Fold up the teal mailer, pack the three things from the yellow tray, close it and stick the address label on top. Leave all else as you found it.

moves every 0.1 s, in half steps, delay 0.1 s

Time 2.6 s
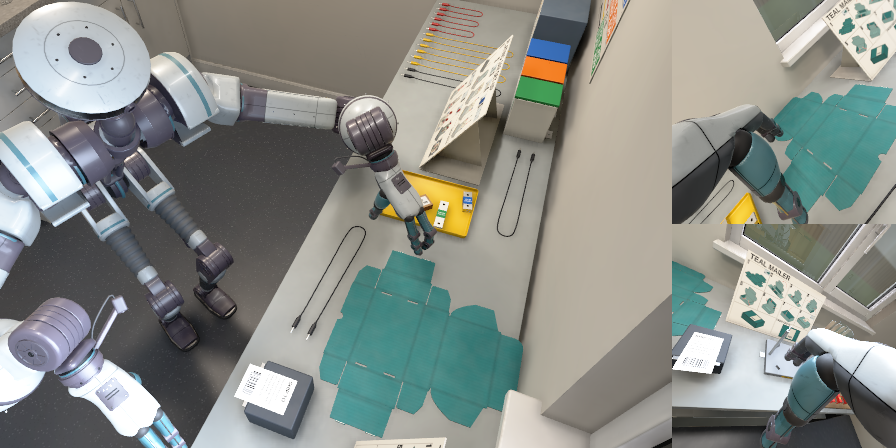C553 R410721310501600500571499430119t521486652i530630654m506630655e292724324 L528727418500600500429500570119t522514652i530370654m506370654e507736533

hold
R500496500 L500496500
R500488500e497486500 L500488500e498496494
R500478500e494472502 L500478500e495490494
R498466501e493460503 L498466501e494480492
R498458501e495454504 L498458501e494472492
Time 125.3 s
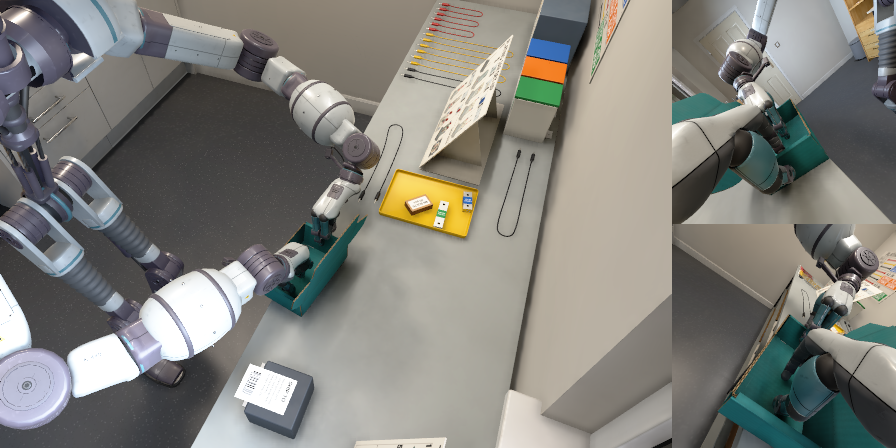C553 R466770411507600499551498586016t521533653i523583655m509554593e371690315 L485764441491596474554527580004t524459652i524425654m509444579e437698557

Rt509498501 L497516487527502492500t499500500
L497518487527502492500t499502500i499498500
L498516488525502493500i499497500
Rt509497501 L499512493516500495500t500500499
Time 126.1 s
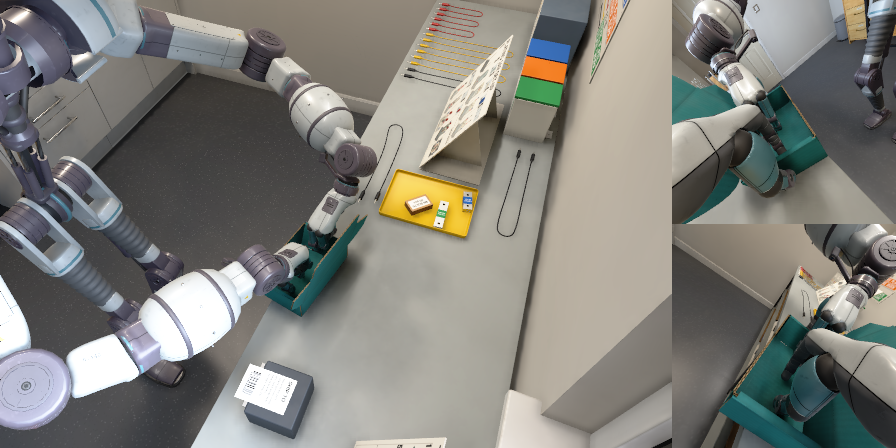C553 R466770411507600499551497586015t520533653i523583655m509554593e370691315 L485767439499600498556502583013t523465653i523418654m509444579e443695551

Lt501477493i504522493m500500504
Rt509497501 Lt502474492i504523492m500500496
Lt502474492i503517494m500500496
Rt509497501 Lm500500496
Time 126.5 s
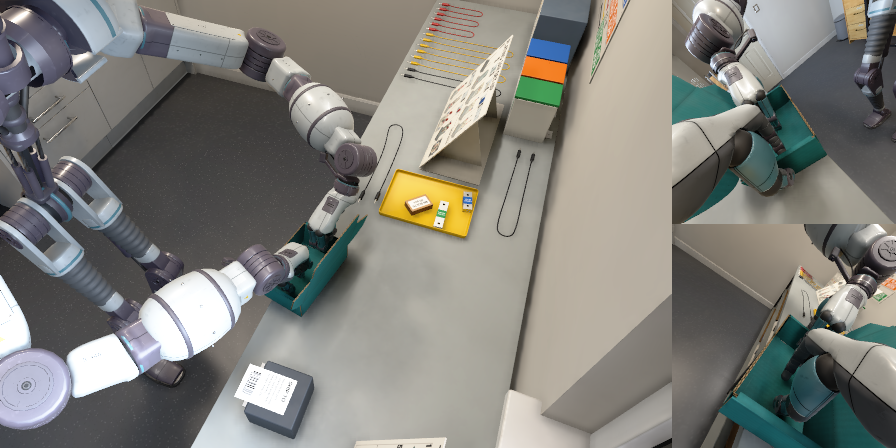C553 R466770411507600499551497586015t520533653i523583655m509554593e370690315 L485767440500600498556502583006t523462652i525426653m509445587e443695551

Rt509497501 L500502497498502501500m500500496
R493530501 L500502497497502502500m500500496e501496502
L502502499497500502500m500500497
L502502499497500502500t502476491m500499497
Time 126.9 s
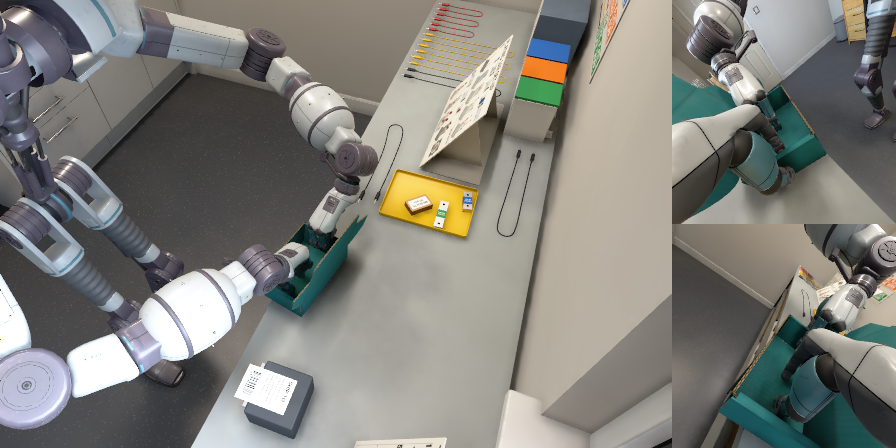C553 R466770411507600499551497586016t520533653i523583655m509554593e370691315 L485767440499600497556503583004t523461653i525427653m509445582e443695551

L500502500497500502500
hold
hold
Rt509498502
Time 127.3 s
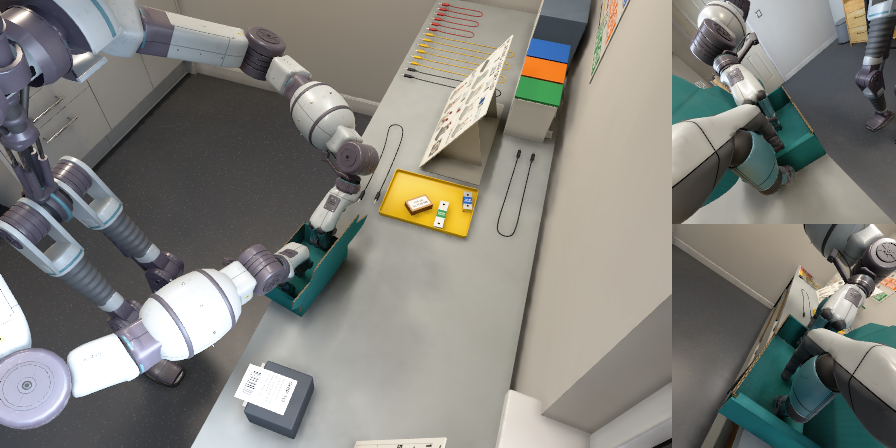C553 R466770411507600499551498586016t520532653i523583655m509554593e370691315 L485767440498600495556505583003t523459652i525427653m509444579e442694552

hold
Lt503479492
hold
hold
